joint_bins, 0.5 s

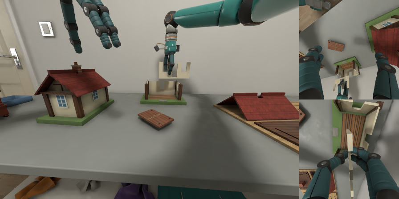R joints 64 98 -29 81 97 -97 45, 479 -548 162, 0 -1 -100, 77 -64 1, 0, tips 0 -8 145, 12 8 146, -12 8 147. L joints 141 29 -84 85 -66 73 95, 441 -160 238, 5 -25 -97, 99 17 0, 126, tips 0 75 145, 12 -74 147, -12 -74 147. Torso joints 380. Base. Head -46 18. Camera 160 -67 187, 66 -68 -31, -72 -70 0

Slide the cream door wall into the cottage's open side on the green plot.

143 112 128 165 111 122 205 0 128 128 128 128 128 128 128 128 128 128 128 128 128 128 128 128 255 128 128 128 128 128 128 128 128 128 128 128 128 128 128 128
